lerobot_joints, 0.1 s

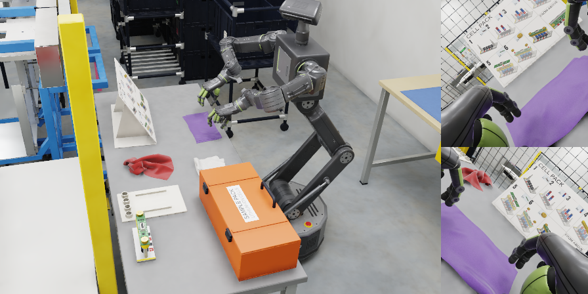R joints 65 47 -84 131 18 -73 74, 452 -94 74, 28 7 -96, 92 27 29, 44, tips 15 17 124, 23 76 125, 7 77 125, -10 40 66, -21 39 59. L joints 95 38 -123 132 13 -75 110, 448 96 60, 32 -5 -95, -94 15 -32, 42, tips 15 -18 125, 24 -75 126, 7 -75 126, -10 -40 66, -22 -39 59. Torso joints 418. Base. Camera 965 2027 1257, -22 -80 -55, -97 25 3
{"right_j1.pos": 64.8, "right_j2.pos": 47.1, "right_j3.pos": -83.9, "right_j4.pos": 131.3, "right_j5.pos": 17.8, "right_j6.pos": -72.9, "right_j7.pos": 73.7, "right_grip.pos": 46, "right_thumb_x.pos": 14.5, "right_thumb_y.pos": 17.3, "right_thumb_z.pos": 124.4, "right_index_x.pos": 23.4, "right_index_y.pos": 76.4, "right_index_z.pos": 125.3, "right_middle_x.pos": 6.6, "right_middle_y.pos": 76.5, "right_middle_z.pos": 125.4, "right_ring_x.pos": -10.1, "right_ring_y.pos": 40.0, "right_ring_z.pos": 66.0, "right_little_x.pos": -21.0, "right_little_y.pos": 39.1, "right_little_z.pos": 59.5, "left_j1.pos": 95.1, "left_j2.pos": 37.8, "left_j3.pos": -122.7, "left_j4.pos": 131.8, "left_j5.pos": 13.4, "left_j6.pos": -74.9, "left_j7.pos": 109.5, "left_grip.pos": 44, "left_thumb_x.pos": 14.9, "left_thumb_y.pos": -18.5, "left_thumb_z.pos": 124.7, "left_index_x.pos": 24.1, "left_index_y.pos": -75.3, "left_index_z.pos": 125.5, "left_middle_x.pos": 6.5, "left_middle_y.pos": -75.4, "left_middle_z.pos": 125.6, "left_ring_x.pos": -10.3, "left_ring_y.pos": -40.4, "left_ring_z.pos": 65.9, "left_little_x.pos": -21.7, "left_little_y.pos": -38.9, "left_little_z.pos": 59.4, "t1.pos": 418.2, "forward.pos": 0.0, "left.pos": 0.0, "turn_left.pos": 0.0}

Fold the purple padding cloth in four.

{"right_j1.pos": 69.0, "right_j2.pos": 48.2, "right_j3.pos": -83.3, "right_j4.pos": 128.8, "right_j5.pos": 27.7, "right_j6.pos": -65.8, "right_j7.pos": 65.4, "right_grip.pos": 47, "right_thumb_x.pos": 14.7, "right_thumb_y.pos": 16.9, "right_thumb_z.pos": 124.4, "right_index_x.pos": 23.4, "right_index_y.pos": 76.6, "right_index_z.pos": 125.2, "right_middle_x.pos": 6.6, "right_middle_y.pos": 76.7, "right_middle_z.pos": 125.3, "right_ring_x.pos": -10.2, "right_ring_y.pos": 39.9, "right_ring_z.pos": 66.0, "right_little_x.pos": -20.6, "right_little_y.pos": 39.2, "right_little_z.pos": 59.4, "left_j1.pos": 101.2, "left_j2.pos": 40.6, "left_j3.pos": -123.0, "left_j4.pos": 132.4, "left_j5.pos": 20.7, "left_j6.pos": -68.6, "left_j7.pos": 105.3, "left_grip.pos": 45, "left_thumb_x.pos": 14.6, "left_thumb_y.pos": -18.3, "left_thumb_z.pos": 124.7, "left_index_x.pos": 24.0, "left_index_y.pos": -75.3, "left_index_z.pos": 125.5, "left_middle_x.pos": 6.5, "left_middle_y.pos": -75.4, "left_middle_z.pos": 125.6, "left_ring_x.pos": -10.3, "left_ring_y.pos": -40.4, "left_ring_z.pos": 65.6, "left_little_x.pos": -21.4, "left_little_y.pos": -38.9, "left_little_z.pos": 59.2, "t1.pos": 418.1, "forward.pos": 0.1, "left.pos": 0.2, "turn_left.pos": 0.0}
